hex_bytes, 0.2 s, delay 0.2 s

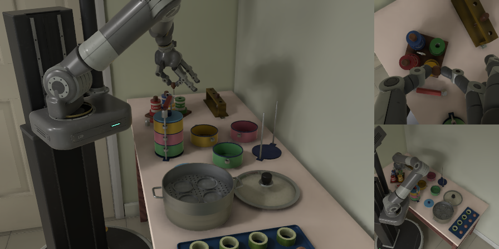R -65 523 1559, 14 93 35, 94 -1 -35, 16, tips 0 -22 175, 30 100 174, 0 18 177, -30 108 170. Base. Camera 707, 0 43 91, 100 1 0

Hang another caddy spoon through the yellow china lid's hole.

7EB7ED80E7F88107E7FD7800800800800800800800800800800800800800800800
